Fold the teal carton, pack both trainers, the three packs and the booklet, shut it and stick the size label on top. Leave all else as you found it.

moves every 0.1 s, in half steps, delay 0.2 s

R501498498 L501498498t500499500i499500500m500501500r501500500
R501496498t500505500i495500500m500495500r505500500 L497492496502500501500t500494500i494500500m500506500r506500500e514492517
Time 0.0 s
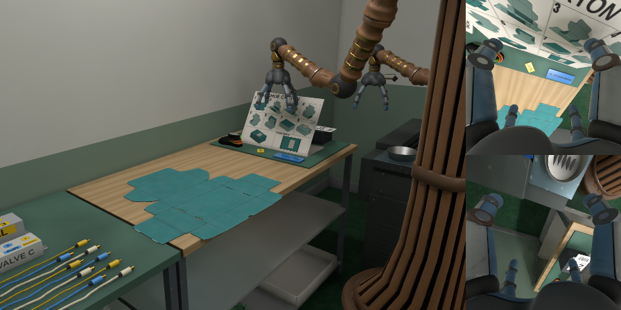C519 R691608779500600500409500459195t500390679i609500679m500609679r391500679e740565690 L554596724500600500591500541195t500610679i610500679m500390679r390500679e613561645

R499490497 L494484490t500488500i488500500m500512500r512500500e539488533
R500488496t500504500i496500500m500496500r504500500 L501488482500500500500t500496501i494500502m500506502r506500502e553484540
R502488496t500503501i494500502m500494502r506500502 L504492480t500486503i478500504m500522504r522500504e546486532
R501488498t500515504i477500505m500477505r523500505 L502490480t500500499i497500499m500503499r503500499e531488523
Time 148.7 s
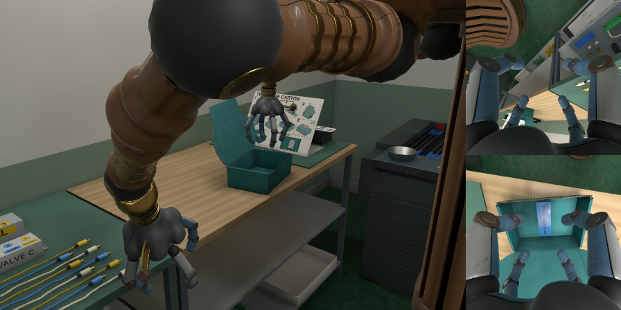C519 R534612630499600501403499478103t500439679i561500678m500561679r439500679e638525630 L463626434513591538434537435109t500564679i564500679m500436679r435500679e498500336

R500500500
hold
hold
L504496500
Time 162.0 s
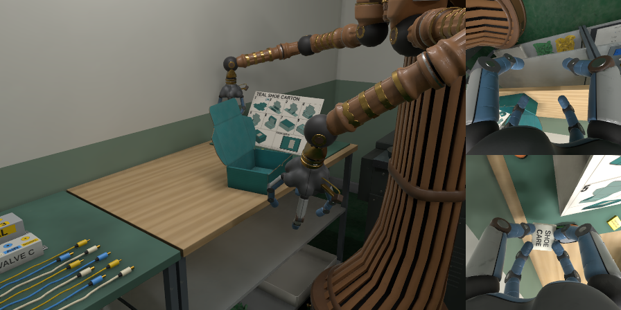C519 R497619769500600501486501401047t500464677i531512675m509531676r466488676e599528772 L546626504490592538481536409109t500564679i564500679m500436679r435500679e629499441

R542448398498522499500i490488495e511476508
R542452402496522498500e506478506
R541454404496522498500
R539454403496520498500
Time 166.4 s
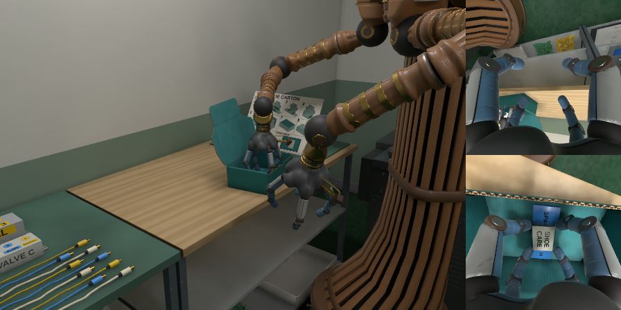C519 R530649632500600500408500461074t500453679i546500679m500547679r453500679e558551728 L546626504490592538481536409109t500564679i564500679m500436679r435500679e629499441

R502428501r501500500e489462508
R501412503e486452508
R504406502e486452508
R509406500t500497500i502500500m500502500r497500500e487454507
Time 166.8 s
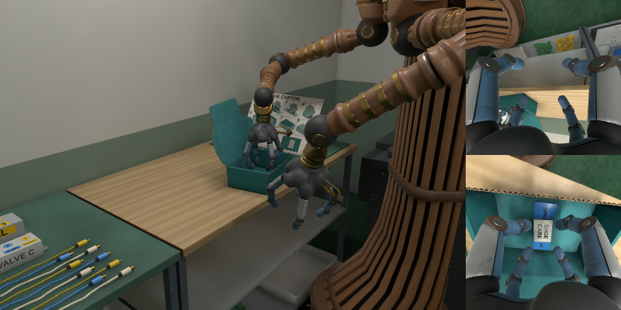C519 R530637631500600500408500461072t500454679i546500679m500546679r454500679e557547730 L546626504490592538481536409109t500564679i564500679m500436679r435500679e629499441

R523410492t500495500i505500500m500505500r495500500e487460500
R533420486e486466492
R524452490m500503500e489478492
R509484496
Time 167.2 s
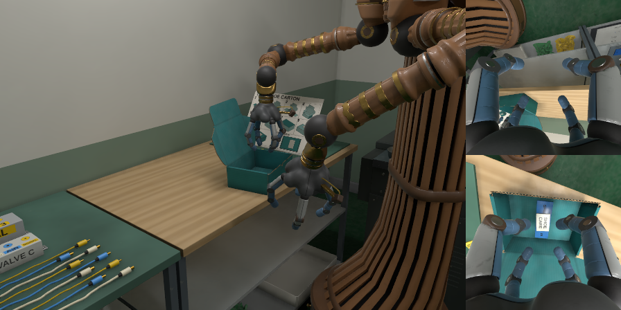C519 R533617630500600500408499461078t500451679i549500679m500549679r451500679e555536732 L546626504490592538481536409109t500564679i564500679m500436679r435500679e629499441

hold
R501500503
hold
hold
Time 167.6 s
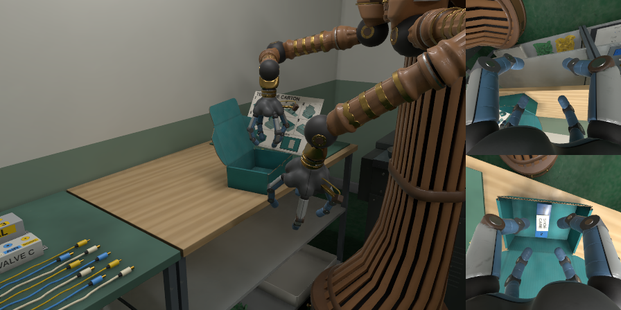C519 R534613629500600500408500461081t500450679i551500679m500551679r449500679e554533731 L546626504490592538481536409109t500564679i564500679m500436679r435500679e629499441

L504498502
R503500504
R503500504
L503498504
hold
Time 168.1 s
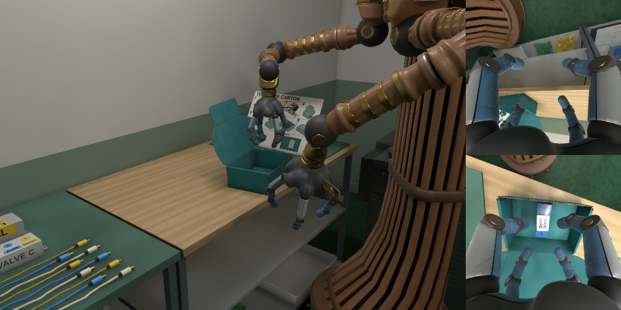C519 R534613629500600500408500461081t500450679i551500679m500551679r449500679e554533731 L546626504490592538481536409109t500564679i564500679m500436679r435500679e629499441

hold
R511486547500506500500t500501500i499500500m500499500r501500500
R518476592500512500500t500502500i497500500m500498500r502500500
R520472611499514502500t500504499i493500498m500494499r506500499e568478594
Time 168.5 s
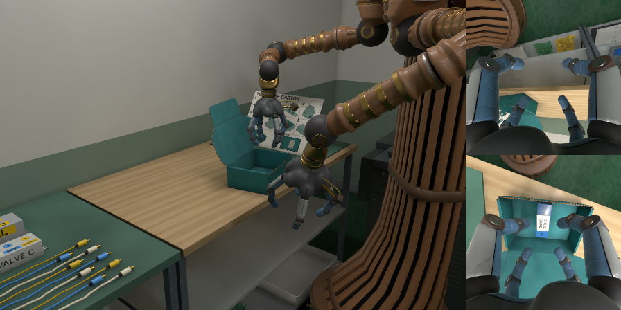C519 R535613630500600500408500462081t500450679i551500679m500551679r449500679e554534731 L546627504490592538481536409109t500564679i564500679m500436679r435500679e629499441

R521472612500514500500t500502500i497500500m500498500r502500500e570470588
R520472609501514498500t500503499i496500499m500497499r503500499
R518472605501514498500t500506499i491500498m500491498r509500498
R519474604501514498500t500501500i498500500m500498500r502500500
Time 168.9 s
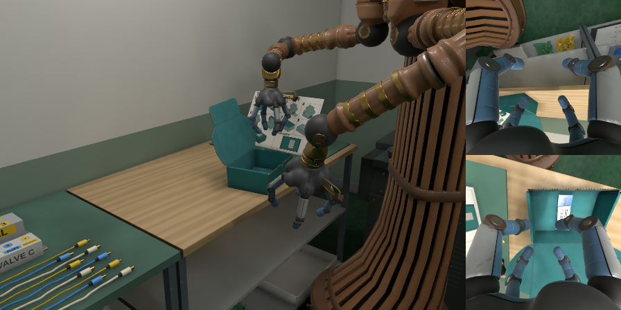C519 R539607654499600500404499472075t500453678i546500679m500547678r453500678e569529751 L546626504490592538481536409109t500564679i564500679m500436679r435500679e629499441

R518474605501514498500t500504499i493500498m500493498r507500498e587470566
R516480604501514498500t500499501i504500501m500503501r497500501e588470559
R511488601502514501500t500500501i503500501m500502501r498500501e585480549
R506506594502514501500t500501500i498500500m500499500r501500500e577494538
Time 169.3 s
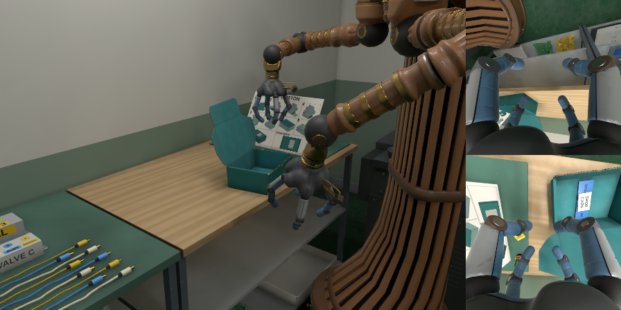C519 R542601677500600500402500482065t500457678i540500677m500541677r459500677e589524768 L546626504490592538481536409109t500564679i564500679m500436679r435500679e629500441

R497524585501512498500t500500501i501500501m500501501r499500501e564504528 L502498501
R488544577501512498500e548516517
R480562571502512501500t500499500i502500501e536530508
R474574565502510501500t500501499m500500501r500500501e524538502
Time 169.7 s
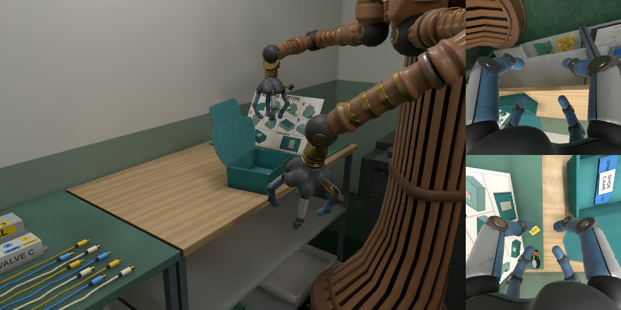C519 R542604697500600499400500492067t500457679i542500678m500543678r457500678e607522777 L546626504490592538481536409109t500564679i564500679m500436679r435500679e629499441

R473582563502510501500t500501500e515540497
R472586560502510501500m500499500r501500500e511538497
R474580556501510503500i499500500e507534495
R485548535501506503500e505524496
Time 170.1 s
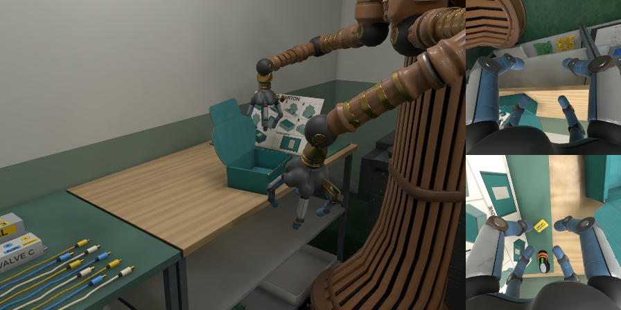C519 R536621711501600500400501501067t500457679i543500679m500544679r456500679e614530778 L546626504490592538481536409109t500564679i564500679m500436679r435500679e629499441

R497514510
hold
hold
hold
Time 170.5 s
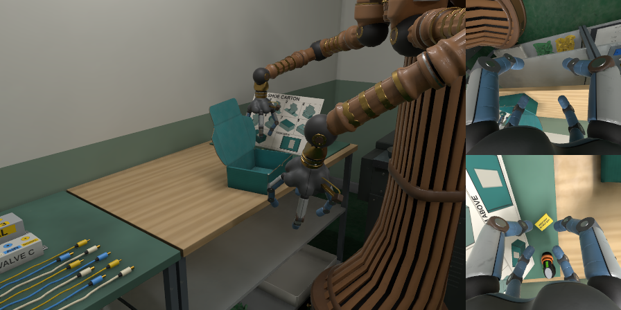C519 R533630718500600500400500504066t500457679i542500679m500543679r457500679e615535777 L546626504490592538481536409109t500564679i564500679m500436679r435500679e629499441

hold
hold
R500498500
hold
hold
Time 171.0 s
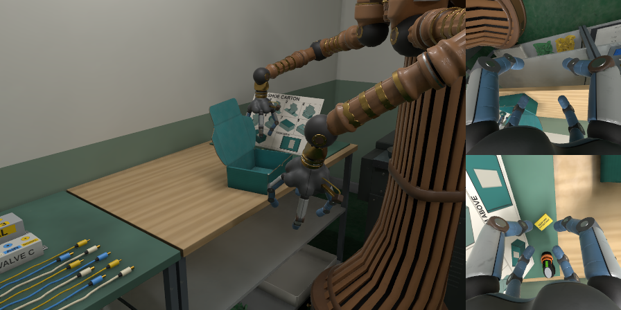C519 R533630717500600500400500504066t500457679i542500679m500543679r457500679e615535777 L546626504490592538481536409109t500564679i564500679m500436679r435500679e629499441

hold
R503534499
R501568498
R501576498
R500568500e492534486
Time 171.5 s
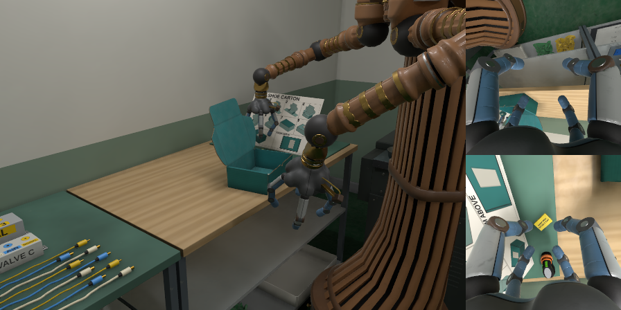C519 R533633717500600500400500504066t500457679i542500679m500543679r457500679e615537777 L546626504490592538481536409109t500564679i564500679m500436679r435500679e629499441

R503554499
R503536499
R503518499
hold
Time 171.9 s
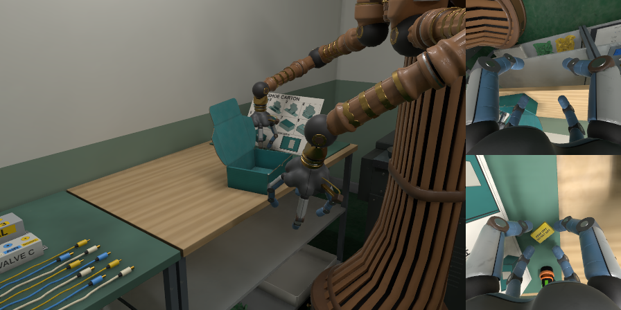C519 R533648717500600500400500504066t500457679i542500679m500543679r457500679e614545774 L546626504490592538481536409109t500564679i564500679m500436679r435500679e629499441

hold
Rt500503500i497500500m500497500r503500500
Rt500506500i495500500m500495500r505500500
Ri495500500m500495500r505500500
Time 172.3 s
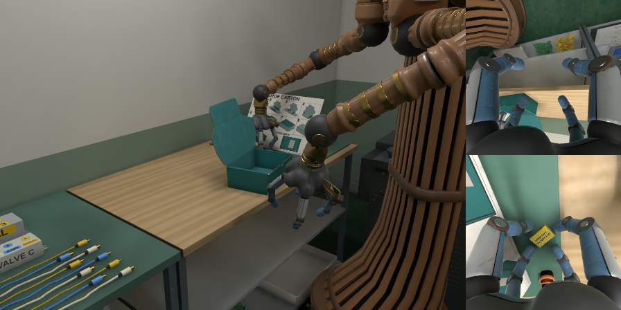C519 R533650717500600500400500504066t500457679i542500679m500543679r457500679e614546773 L546626504490592538481536409109t500564679i564500679m500436679r435500679e629499441

Rt500506500i495500500m500495500r505500500
Rt500505500i495500500m500495500r505500500
Rt500506500i495500500m500495500r505500500
Rt500506500i495500500m500495500r505500500
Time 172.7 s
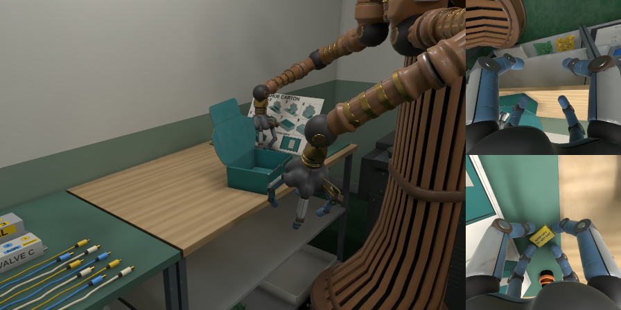C519 R533650717500600500400500504053t500464679i537500679m500537679r463500679e614546773 L546626504490592538481536409109t500564679i564500679m500436679r435500679e629499441

Rt500506500i495500500m500495500r506500500
Rt500506500i495500500m500494500r506500500
Rt500506500i495500500m500494500r506500500
Rt500506500i499500500m500494500r500500499
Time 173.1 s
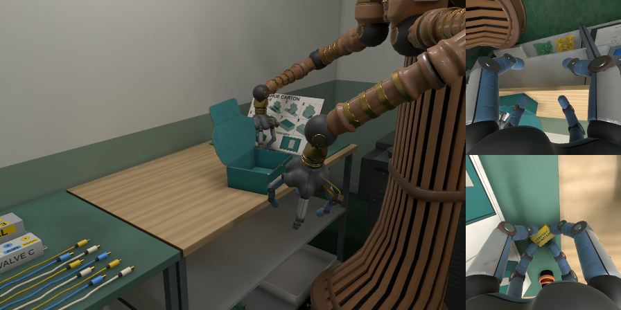C519 R533650717500600500400500504040t500472679i531500679m500531679r469500679e614546773 L546626504490592538481536409109t500564679i564500679m500436679r435500679e629499441

Rt500506500i500500499m500494500
Rt500500499m500494500
Rt500499499m500494499
Rm500494499
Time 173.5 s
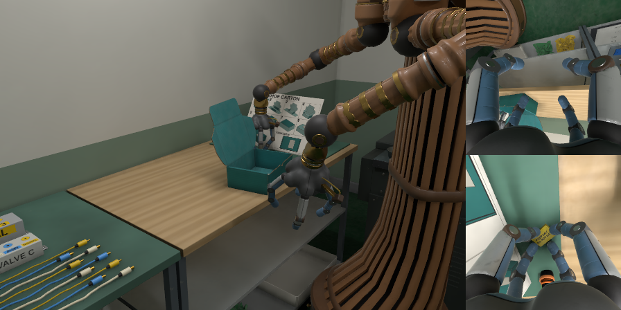C519 R533650717500600500400500504026t500478680i530500679m500524679r469500679e614546773 L546626504490592538481536409109t500564679i564500679m500436679r435500679e629499441

Rt500507498i492500497m500492496r507500497
hold
Rm500494496
Rt500503499i494500498m500495497r506500498
R502500501t500503498i493500497m500494496r507500497
